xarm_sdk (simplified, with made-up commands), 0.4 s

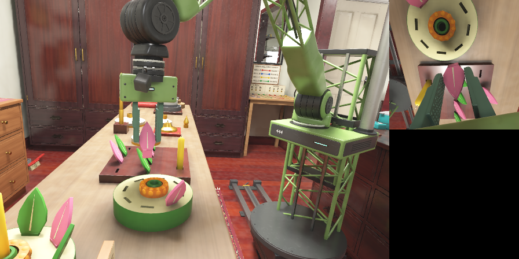R 962 169 911, 2 3 -100, 96 -28 1, 34. Base. Camera 1169 643 1077, -55 -79 -25, -83 56 7
arm.set_servo_cartesian([961.9, 169.2, 911.5, 179.5, -2.0, 73.9])
arm.set_gripper_position(281)
base.move(0.0, 0.0, 0.0)

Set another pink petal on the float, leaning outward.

arm.set_servo_cartesian([942.8, 196.9, 913.4, 177.9, -3.3, 56.3])
arm.set_gripper_position(280)
